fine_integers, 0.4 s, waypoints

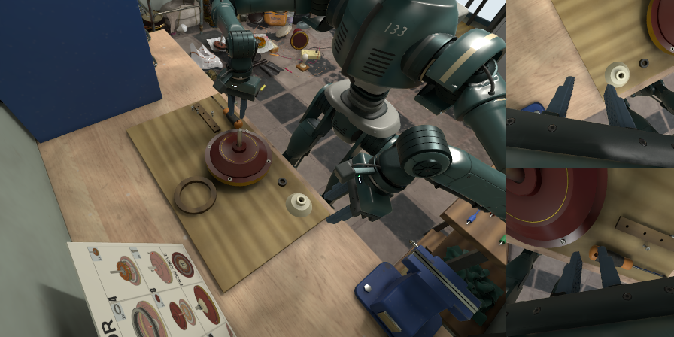R 412 -139 101, 6 6 -100, 57 -82 -2, 24. L 444 270 187, 26 -21 -94, -63 -78 0, 44. Base. Camera 750 355 667, -38 -43 -82, -82 57 8
41191,-13920,10133,-29584,-9196,-1144,2412,44371,26973,18730,28195,-10010,4832,4383,0,0,0

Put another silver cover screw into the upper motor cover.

43849,-22187,8536,-30604,-6247,-417,2412,44367,26896,18680,28202,-10010,4826,4383,-14,19,0
